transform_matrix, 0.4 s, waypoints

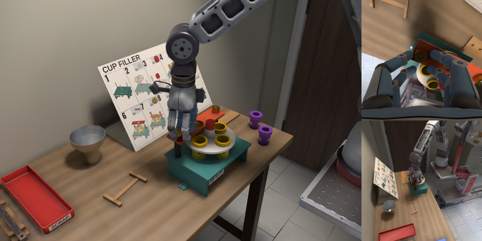R 707 318 164, 0 0 -100, 45 -89 0, 34, tips 19 -25 146, 18 25 147, -18 19 145, -18 -20 146. Base. Camera 236 836 657, 57 -61 -55, -74 -68 -1
matrix: 0.892 0.451 0.005 0.707 0.451 -0.892 -0.002 0.318 0.003 0.004 -1.000 0.164; gripper: 0.034; thumb: 0.019 -0.025 0.146; index: 0.018 0.025 0.147; middle: -0.018 0.019 0.145; ring: -0.018 -0.020 0.146
base: 0.000 0.000 0.000

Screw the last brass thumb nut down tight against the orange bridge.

matrix: 0.165 0.986 0.004 0.720 0.986 -0.165 -0.005 0.309 -0.005 0.005 -1.000 0.164; gripper: 0.031; thumb: 0.019 -0.024 0.147; index: 0.018 0.024 0.147; middle: -0.018 0.023 0.146; ring: -0.018 -0.023 0.147
